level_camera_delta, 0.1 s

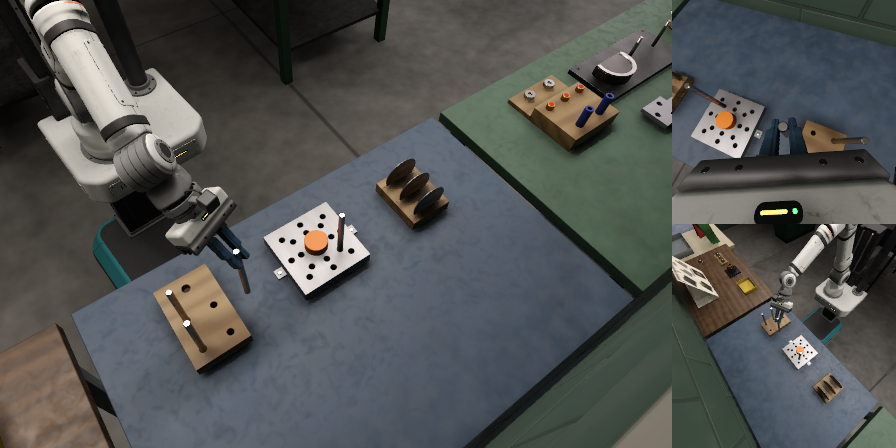R -152 751 404, 53 80 -29, -46 -1 -89, 12. Base. Camera 960, 2 84 54, 100 -2 0

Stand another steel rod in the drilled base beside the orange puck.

R522500549500490499488
